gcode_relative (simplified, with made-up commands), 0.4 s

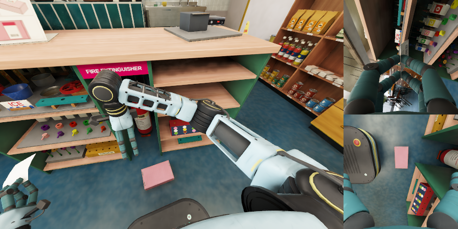R 433 44 613, 0 0 -100, 100 0 0, 112, tips 19 -93 114, 19 92 115, -19 94 113, -19 -93 114. L 395 423 562, 95 27 17, 22 -15 -96, 0, tips 19 5 131, 19 -6 130, -19 -5 130, -19 7 130. Base. Head -20 45. Camera 129 -26 995, 66 -24 -71, -34 -94 0

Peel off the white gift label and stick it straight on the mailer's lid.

T1 G91 G1 X-0.7 Y0.2 Z-4.3
T2 G91 G1 X-0.3 Y0.9 Z-4.1
